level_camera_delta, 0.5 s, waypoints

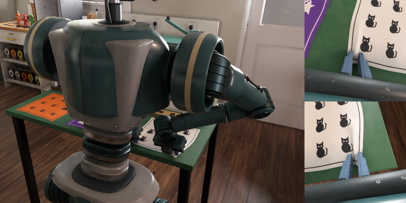R 100 617 874, 25 82 51, 90 -1 -43, 12. L -61 617 955, 25 81 53, 91 0 -42, 13. Base. Camera 634, 1 42 91, 100 -2 0

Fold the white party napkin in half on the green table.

R496502502500500501488 L506502498500500500487 B500500500
